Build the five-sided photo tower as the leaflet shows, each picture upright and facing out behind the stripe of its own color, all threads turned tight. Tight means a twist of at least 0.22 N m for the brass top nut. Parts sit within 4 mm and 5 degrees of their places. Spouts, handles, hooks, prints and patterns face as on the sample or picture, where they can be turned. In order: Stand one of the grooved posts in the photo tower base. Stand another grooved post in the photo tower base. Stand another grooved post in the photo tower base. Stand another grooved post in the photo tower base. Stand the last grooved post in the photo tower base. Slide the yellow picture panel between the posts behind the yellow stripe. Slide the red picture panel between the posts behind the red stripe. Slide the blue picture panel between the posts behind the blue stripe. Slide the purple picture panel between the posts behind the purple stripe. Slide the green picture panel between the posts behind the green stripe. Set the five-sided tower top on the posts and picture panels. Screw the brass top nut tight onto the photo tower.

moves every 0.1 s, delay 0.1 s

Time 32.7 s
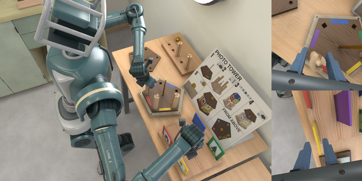C556 R548723315504600502592496538026e487691273 L516736414527591530571502430041e499667471

L500491500
L500482500
L500476500
L502473502
L510473513499502500500
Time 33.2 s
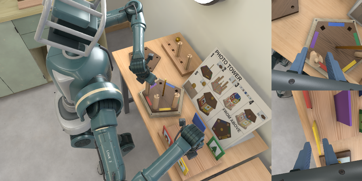C556 R548723315504600502592496538026e487691273 L517726415527591530571502430041e498662472

L520476526499504500500
L529483539500506500500
L535489546500508499500
L538493549500510499500
L538494550500511499500
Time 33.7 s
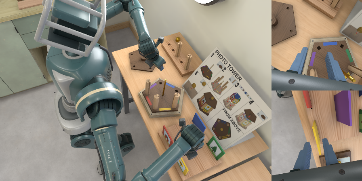C556 R548723315504600502592496538026e487691273 L532717435532592525562500421041e489659492

L538494550500511499500
L538493549501512499500
L538493549501512499500
L538493549501512498500e485503518
L537494550501511498500e488501513
